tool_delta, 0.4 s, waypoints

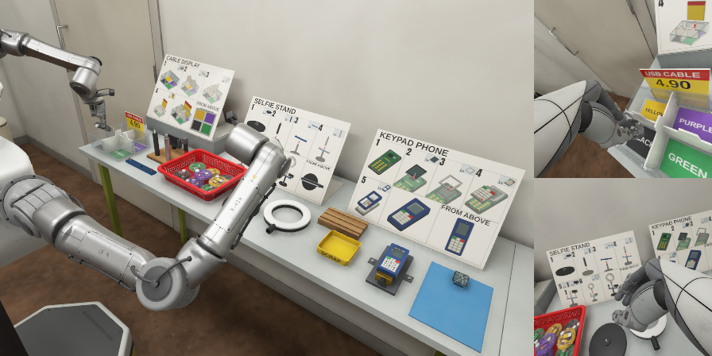R -6 466 874, -33 71 63, 88 0 47, 16, tips 16 35 134, 26 67 135, 7 67 135, -11 43 71. L -650 592 1349, 2 100 0, 30 -1 -95, 0, tips 17 -39 135, 20 -56 136, 7 -49 68, -11 -47 60. Base. Camera 705, 3 52 85, 100 -5 0

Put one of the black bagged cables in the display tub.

R499501501500500500499t500500500i500499500r500500500 L493494571500498498500t503479493i501521491m500500501r500500500 B500500500
